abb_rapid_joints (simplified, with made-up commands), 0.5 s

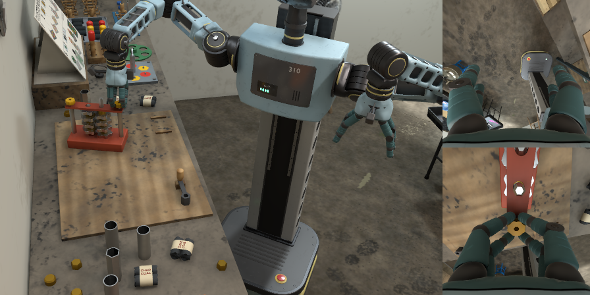R joints 59 124 -63 122 -75 81 -23, 268 -502 184, 0 0 -100, -91 -41 0, 3, tips 19 -9 131, 19 11 130, -19 11 130, -19 -11 130. L joints 139 66 -105 109 -61 112 -44, 376 293 364, 0 0 -100, 0 -100 0, 112, tips 19 66 131, 19 -66 131, -19 -66 131, -19 66 131. Torso joints 644. Base. Camera 1447 324 1051, -75 -29 -59, -40 92 6
T_ROB_R: MoveAbsJ [58.6,124.2,-62.7,121.8,-75.3,81.2,-23.3], v10, fine, tool0;
T_ROB_R: g_MoveTo 3.3;
T_ROB_R: Set_thumb [19.4,-8.8,130.7];
T_ROB_R: Set_index [18.6,10.7,129.8];
T_ROB_R: Set_middle [-18.6,11.2,130.3];
T_ROB_R: Set_ring [-18.6,-10.8,130.2];
T_ROB_L: MoveAbsJ [138.7,66.3,-104.6,109.1,-61.1,111.9,-44.0], v10, fine, tool0;
T_ROB_L: g_MoveTo 111.7;
T_ROB_L: Set_thumb [18.6,66.1,131.0];
T_ROB_L: Set_index [18.6,-66.1,131.1];
T_ROB_L: Set_middle [-18.6,-66.1,131.1];
T_ROB_L: Set_ring [-18.6,66.1,131.0];
Set_torso [643.6];
Set_base [0.0,0.0,0.0];

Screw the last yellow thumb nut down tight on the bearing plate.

T_ROB_R: MoveAbsJ [52.8,125.5,-59.6,121.6,-73.1,78.3,43.3], v50, fine, tool0;
T_ROB_R: g_MoveTo 0.0;
T_ROB_R: Set_thumb [19.0,-5.1,129.4];
T_ROB_R: Set_index [18.6,4.6,127.4];
T_ROB_R: Set_middle [-18.6,2.5,126.7];
T_ROB_R: Set_ring [-18.6,-2.2,126.6];
T_ROB_L: MoveAbsJ [138.6,66.2,-104.6,109.0,-61.1,111.9,-44.0], v10, fine, tool0;
Set_base [0.1,0.1,0.0];
